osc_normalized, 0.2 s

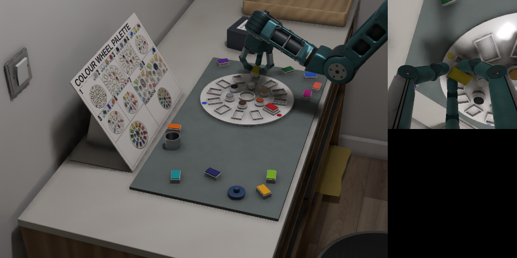R 532 -181 64, 13 -21 -97, -1 98 -21, 21, tips 0 -15 149, 18 10 152, -18 10 151. Base. Camera 104 1583 1121, 28 -76 -58, -94 -33 -3

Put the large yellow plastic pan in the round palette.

[-0.001, -0.001, -0.010, 0.000, 0.000, 0.000, 0.92, 0.000, 0.000, 0.000, 0.000, 0.000, 0.000, 0.000, 0.000, 0.000, 0.000, 0.000, 0.000]
